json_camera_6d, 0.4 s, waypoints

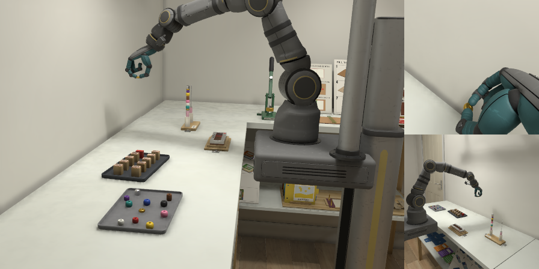R -208 -182 1404, -3 97 22, -98 -8 20, 2, tips 15 29 90, 15 49 91, 5 37 53. Base. Camera 1174, 3 -97 -23
{"arm": {"position": [-0.208, -0.182, 1.404], "rotation": [-0.216, 0.210, -0.954, -0.976, -0.077, 0.204], "gripper": 0.002, "thumb": [0.015, 0.029, 0.090], "index": [0.015, 0.049, 0.091], "middle": [0.005, 0.037, 0.053]}, "base": [0.000, 0.000, 0.000]}

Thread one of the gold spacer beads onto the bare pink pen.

{"arm": {"position": [-0.157, -0.207, 1.516], "rotation": [-0.380, 0.200, -0.903, -0.924, -0.116, 0.363], "gripper": 0.000, "thumb": [0.016, 0.033, 0.088], "index": [0.016, 0.044, 0.089], "middle": [0.005, 0.037, 0.053]}, "base": [0.000, 0.000, 0.000]}
